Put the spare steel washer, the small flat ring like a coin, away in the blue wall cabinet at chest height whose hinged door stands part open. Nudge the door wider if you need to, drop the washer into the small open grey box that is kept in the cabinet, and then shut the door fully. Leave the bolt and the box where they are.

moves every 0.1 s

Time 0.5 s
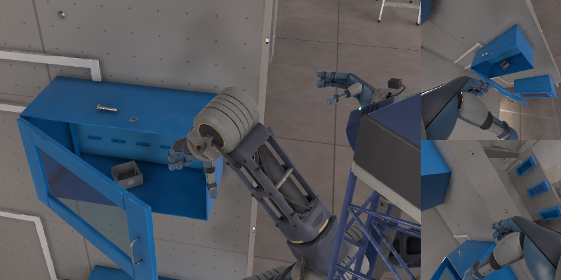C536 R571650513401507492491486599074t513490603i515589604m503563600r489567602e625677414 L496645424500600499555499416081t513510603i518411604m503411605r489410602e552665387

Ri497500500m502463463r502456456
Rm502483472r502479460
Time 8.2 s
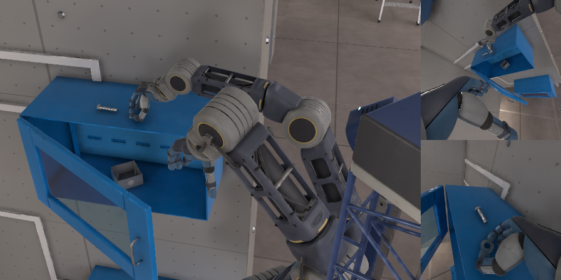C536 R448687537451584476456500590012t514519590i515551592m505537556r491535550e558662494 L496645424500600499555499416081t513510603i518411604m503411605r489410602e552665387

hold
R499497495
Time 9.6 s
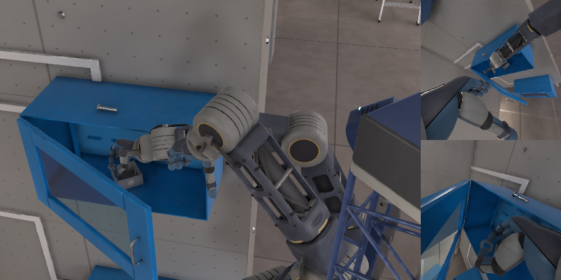C536 R437710509442581492464484592012t515520591i515551592m505537557r491535550e554661475 L496645424500600499555499416081t513510603i518411604m503411605r489410602e552665387

R504538534505512499500
R502533538507514498500e476514500
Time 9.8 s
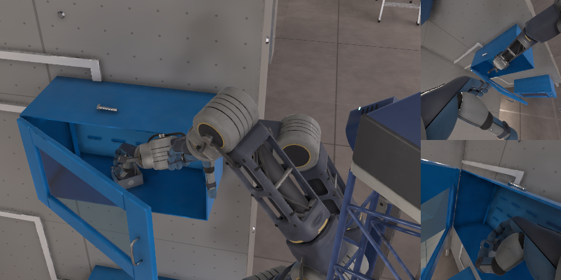C536 R437718518443582501473480594012t515520591i515551592m505537557r491535550e550663474 L496645424500600499555499416081t513510603i518411604m503411605r489410602e552665387

R499529540507516497500e472517502
R498527541507516496500
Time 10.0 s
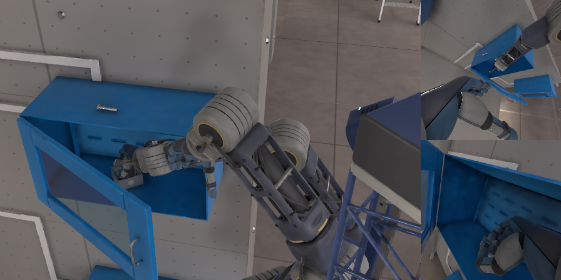C536 R436724527446583512484476596012t515520591i515551592m505537557r491535550e544666475 L496645424500600499555499416081t513510603i518411604m503411605r489410602e552665387

R497527539508516495500
R498529539508516495500
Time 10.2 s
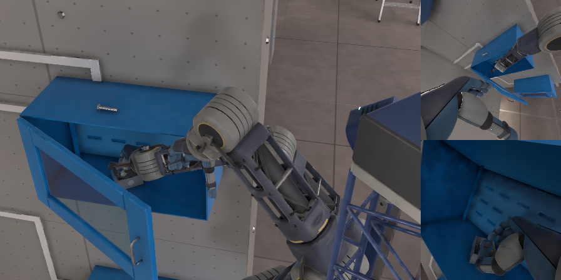C536 R436730536451584523494470595012t515520591i515551592m505537557r491535550e537672475 L496645424500600499555499416081t513510603i518411604m503411605r489410602e552664387

R498530539507516496500
R498530538505514496500
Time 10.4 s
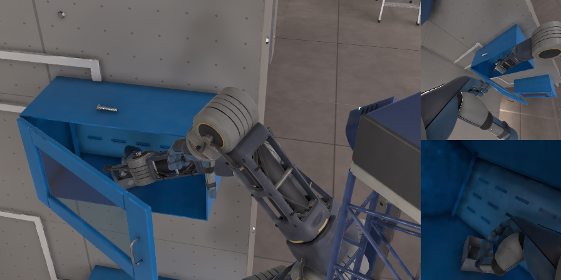C536 R435737545457584533504466594012t515520591i515551592m505537557r491535550e529678477 L496645424500600499555499416081t513510603i518411604m503411605r489410602e552664387

R498528534503510497500
R499523528502507498500
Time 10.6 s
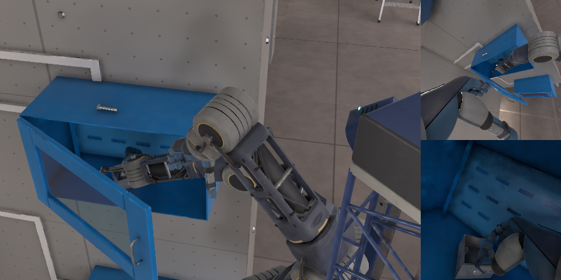C536 R435743553461585537510464593012t515520591i515551592m505537557r491535550e524685480 L496645424500600499555499416081t513510603i518411604m503411605r489410602e552664387

R500518522502504499500
R500514517
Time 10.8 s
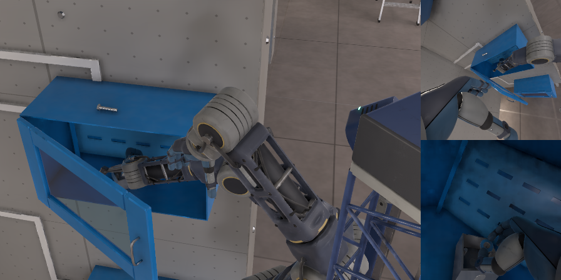C536 R434747557463584539512463592012t515520591i515551592m505537557r491535550e521690482 L496645424500600499555499416081t513510603i518411604m503411605r489410602e552664387

R500510513501501500500
R501506508
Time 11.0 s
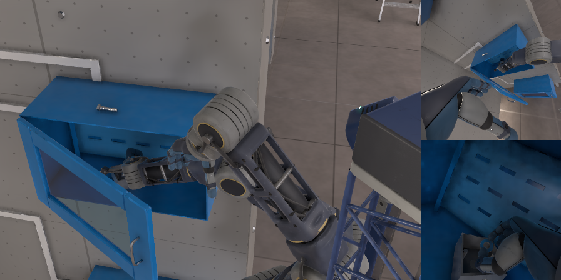C536 R434750560463584539512462592012t515520591i515551592m505537557r491535550e519692484 L496645424500600499555499416081t513510603i518411604m503411605r489410602e552664387

R501502503
hold
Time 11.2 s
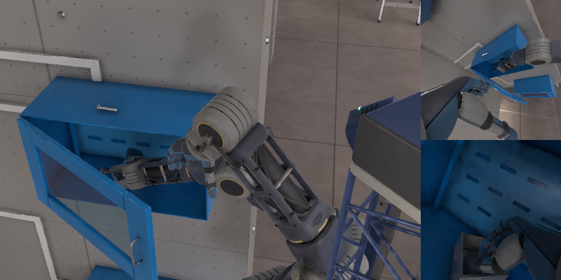C536 R434750560463584539512462592012t515520591i515551592m505537557r491535550e519693484 L496645424500600499555499416081t513510603i518411604m503411605r489410602e552664387

R501499499
hold
Rt500501499i500499499
Rt501500500i500499500
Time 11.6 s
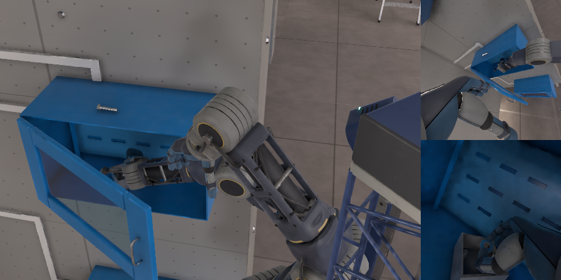C536 R434750560463584539512462592012t515520591i515551592m505537557r491535550e519693484 L496645424500600499555499416081t513510603i518411604m503411605r489410602e552664387

Rt500498500i500502500
Rt499495500i499504500
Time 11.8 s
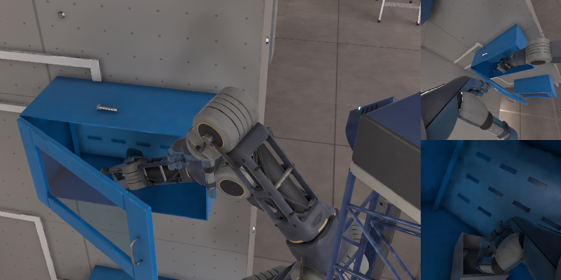C536 R434750560463584539512462592012t516519591i515551592m505537557r491535550e519693484 L496645424500600499555499416081t513510603i518411604m503411605r489410602e552664387

Ri499510500m500500501r500500501
Rt499500500m500500503r500499503
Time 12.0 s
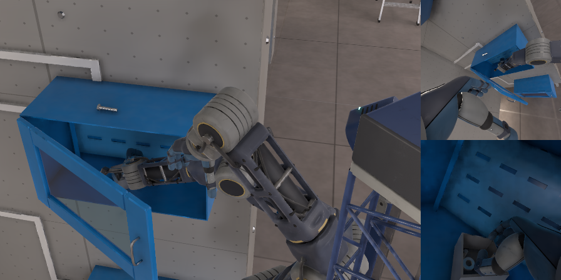C536 R434750560463584539512462592018t515516591i514555592m505537557r491535551e519693484 L496645424500600499555499416081t513510603i518411604m503411605r489410602e552664387

Rm500500504r500499504
Rt499503499i500502499
